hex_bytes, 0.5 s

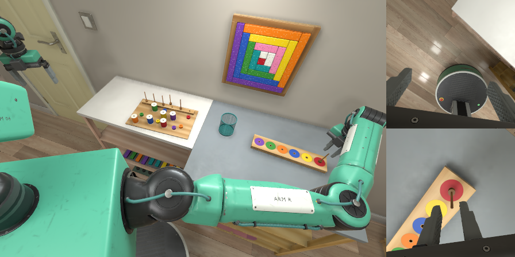R 601 640 405, 1 100 1, 41 0 -91, 26. L -625 457 614, 0 100 0, 98 0 17, 110. Base. Camera 753, 2 77 63, 100 -2 0

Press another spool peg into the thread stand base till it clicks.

4D740562E80A803803B94800800800800800800000800800800
